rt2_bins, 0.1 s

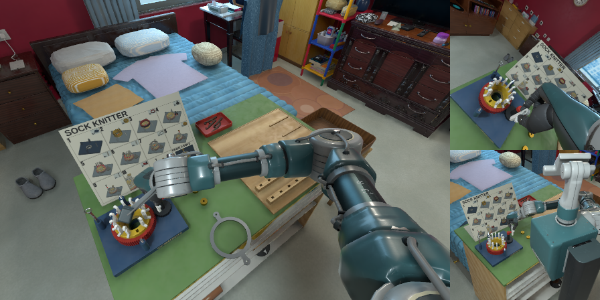R 490 46 206, 4 2 -100, 87 50 5, 0, tips 15 36 124, 16 56 126, 6 44 66, -10 41 59, -22 40 54. Base. Head -20 47. Camera 129 -30 746, 64 -23 -73, -34 -94 0

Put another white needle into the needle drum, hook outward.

0 128 145 129 128 128 113 255 128 128 128 128 128 128 128 128 128 128 128 128 128 128 128 128 128 128 128 128
